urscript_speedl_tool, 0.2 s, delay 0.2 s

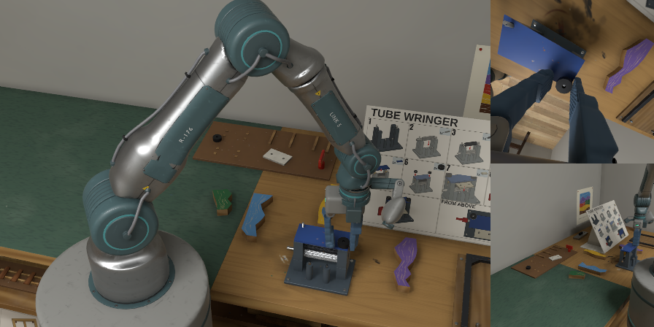R 198 1115 1130, 0 100 0, 100 0 -8, 33. Base. Camera 1238, -2 62 79, 100 3 0

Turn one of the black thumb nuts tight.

speedl(in_tool([0.030, -0.007, 0.000, -0.03, -0.01, -2.15]), a=5)
rq_move(162)
set_base([0.000, 0.000, 0.00])
